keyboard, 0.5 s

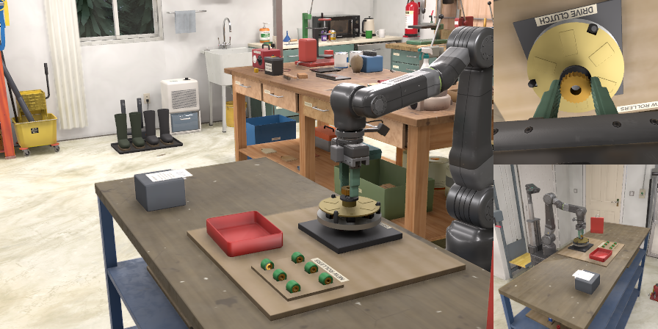R 237 492 1483, 0 100 0, 33 0 -94, 39. Base. Camera 1705, -1 27 96, 100 3 0

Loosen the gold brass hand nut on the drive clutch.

> q2 z15
